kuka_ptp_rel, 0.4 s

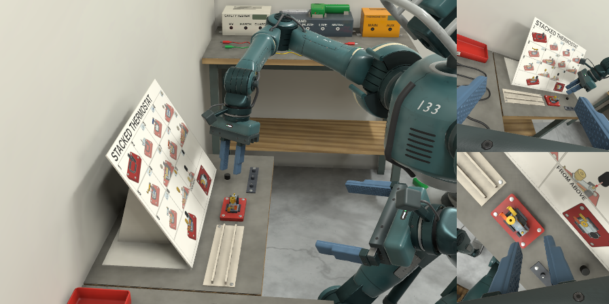R joints 113 53 -112 112 -82 71 17, 455 -203 101, 16 12 -98, 64 -77 1, 28. L joints 22 36 33 122 -83 91 2, 414 292 269, 60 -77 -23, -67 -64 37, 110. Torso joints 295. Base. Camera 757 943 754, -22 -86 -46, -96 26 -2

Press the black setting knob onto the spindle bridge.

R: PTP_REL {A1 -1.92, A2 23.28, A3 0.66, A4 9.02, A5 -6.62, A6 -11.76, A7 -11.05}
